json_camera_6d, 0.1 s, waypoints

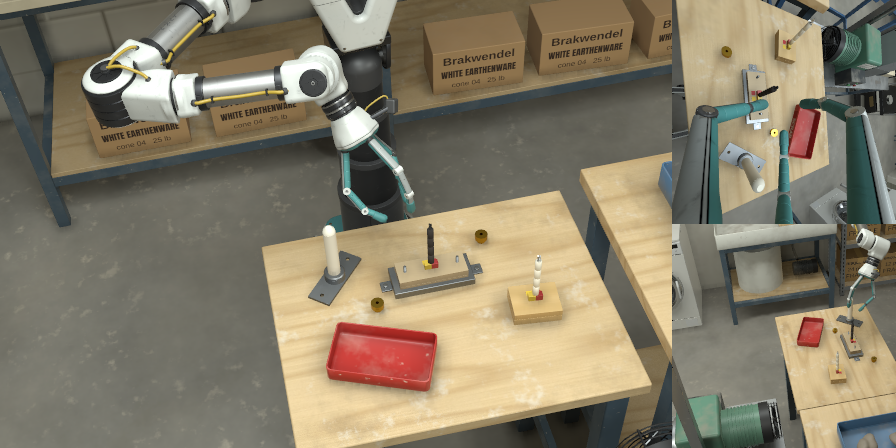R 116 -31 1812, 50 82 27, -40 50 -77, 55, tips 0 -34 199, 30 17 200, -30 17 199. Camera 1519, -8 -68 -73
{"arm": {"position": [0.116, -0.031, 1.812], "rotation": [0.767, -0.282, -0.576, -0.396, 0.499, -0.771], "gripper": 0.055, "thumb": [0.000, -0.034, 0.199], "index": [0.030, 0.017, 0.200], "middle": [-0.030, 0.017, 0.199]}}

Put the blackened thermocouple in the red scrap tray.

{"arm": {"position": [0.164, -0.017, 1.824], "rotation": [0.759, -0.267, -0.594, -0.439, 0.463, -0.770], "gripper": 0.056, "thumb": [0.000, -0.035, 0.199], "index": [0.030, 0.017, 0.200], "middle": [-0.030, 0.016, 0.200]}}
